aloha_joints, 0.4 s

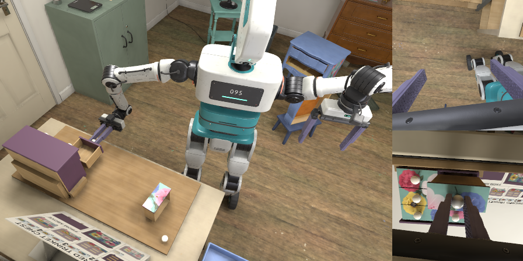R joints 29 77 -138 83 114 108 -172, 237 -618 77, 97 -26 0, 25 96 8, 23. L joints 157 56 -119 103 -49 110 -135, 341 299 467, 0 0 -100, 0 -100 0, 128. Torso joints 398. Base. Camera 944 -82 1106, -65 -4 -75, -16 98 8
[2.736, 0.970, -2.082, 1.803, -0.861, 1.913, -2.351, 1.00, 0.514, 1.351, -2.404, 1.449, 1.995, 1.880, -3.003, 0.18, 0.398, 0.000, 0.000, 0.000]

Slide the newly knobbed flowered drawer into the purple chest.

[2.737, 0.970, -2.082, 1.803, -0.861, 1.914, -2.351, 1.00, 0.487, 1.329, -2.366, 1.412, 2.006, 1.857, -2.991, 0.00, 0.398, 0.000, 0.000, 0.000]
